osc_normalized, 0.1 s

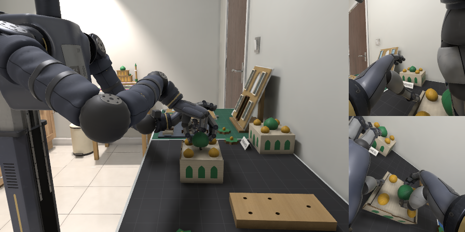R 521 -23 113, 16 -1 -99, 99 0 16, 45, tips 15 16 124, 24 75 125, 6 77 125, -10 43 56, -22 41 51. L 546 94 130, 90 -4 -44, -38 -59 -71, 96, tips 18 16 120, 21 -114 119, 4 -115 121, -13 -115 117, -29 -113 96. Base. Camera 532 -797 378, -12 96 -24, 99 11 -2

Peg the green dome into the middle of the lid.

[-0.006, -0.001, -0.019, 0.000, 0.000, 0.000, 0.36, 0.000, 0.000, 0.000, 0.000, 0.000, 0.000, 0.000, 0.000, 0.000, 0.000, 0.000, 0.000, 0.000, 0.000, 0.000, 0.000, 0.000, 0.000, 0.000, 0.000, 0.000, -1.00, 0.023, 0.007, -0.007, 0.000, 0.000, 0.000, 0.000, 0.000, 0.000, 0.000, 0.000, 0.000, 0.000, 0.000, 0.000, 0.000, 0.000, 0.000]
